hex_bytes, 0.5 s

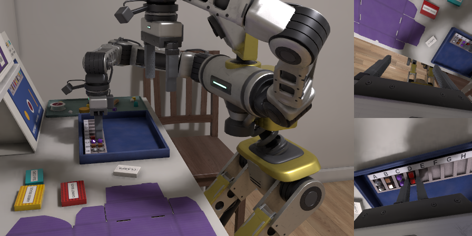R -220 427 1084, 0 100 0, -23 0 97, 17. L -31 193 810, 0 100 0, -40 0 92, 110. Base. Camera 456, 1 33 95, 100 -2 0

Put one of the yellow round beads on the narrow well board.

80E8E068B7FD7FB8ACC88800800800800800800000800800800
